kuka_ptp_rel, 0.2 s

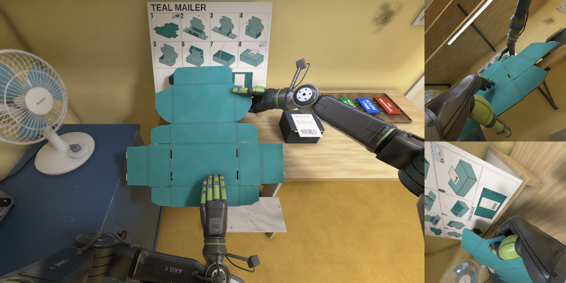R joints 69 40 -75 77 118 -28 87, 642 -73 1043, 16 98 10, 65 -3 -76, 0, tips 15 40 124, 21 52 125, 2 51 126, -12 50 122, -26 50 109. L joints 28 13 -103 91 -73 -99 105, 383 -22 833, 90 0 -44, -44 0 -90, 96, tips 15 12 123, 21 -106 124, 4 -107 125, -13 -107 122, -28 -104 102. Torso joints 443. Base. Head 0 49. Camera 101 -1 1410, 66 0 -75, 0 -100 0

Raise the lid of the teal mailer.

R: PTP_REL {A1 0.06, A2 0.03, A3 -0.04, A4 0.09, A5 -0.05, A6 0.03, A7 0.11}
R: SET_little({little_x -1.0, little_y 0.7, little_z 0.0})
L: PTP_REL {A1 -1.11, A2 -1.11, A3 1.85, A4 -6.42, A5 -5.94, A6 1.39, A7 3.87}
